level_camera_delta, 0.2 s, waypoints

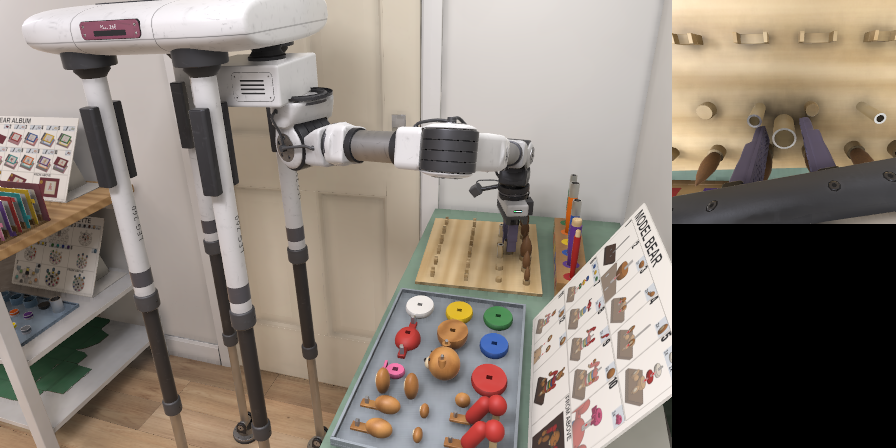R 385 579 1125, 1 100 1, 9 -1 100, 36. Base. Camera 615, -3 41 91, 100 6 0

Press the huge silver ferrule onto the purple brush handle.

R500500500500500500464 B500500500
